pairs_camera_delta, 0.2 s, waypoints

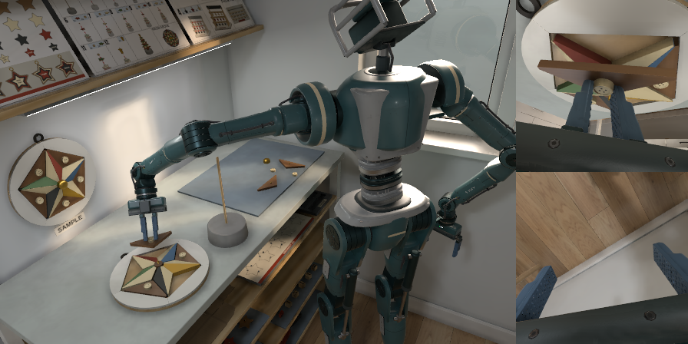R 723 294 1570, 6 88 48, -60 -35 72, 110. L -339 204 1251, 12 99 -7, 99 -12 6, 21. Base. Camera 1700, -8 -87 -48

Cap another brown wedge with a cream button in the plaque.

R: position x=+0 y=+0 z=+0 | L: position x=-1 y=+0 z=+0 rotation rx=+0.1 ry=+0.0 rz=-0.2 grip=-21
